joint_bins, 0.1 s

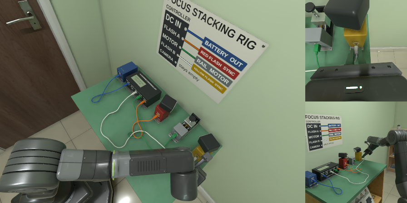R joints 40 31 62 28 57 -48, 576 -390 56, 64 -2 -77, -3 -100 0, 11. Torso joints 135. Base. Camera 303 -316 701, 46 33 -82, 70 -71 10

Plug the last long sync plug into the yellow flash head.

127 129 126 127 128 129 0 128 128 128 128
